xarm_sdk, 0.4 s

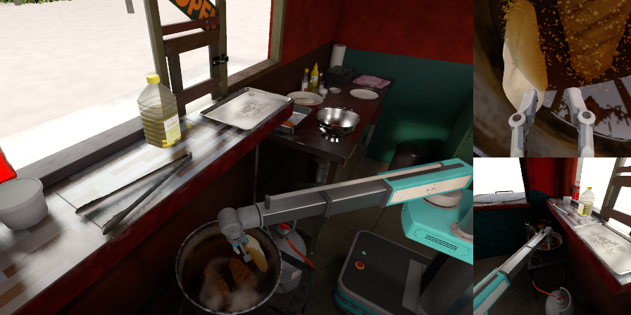R 612 640 774, -10 -28 -95, 47 83 -29, 30. Camera 271 1164 1628, 47 -67 -57, -82 -57 0
arm.set_servo_cartesian([611.6, 640.1, 774.3, -162.8, 3.1, 151.6])
arm.set_gripper_position(370)

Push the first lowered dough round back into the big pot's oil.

arm.set_servo_cartesian([607.3, 608.7, 781.9, -165.6, 18.5, 127.1])
arm.set_gripper_position(0)
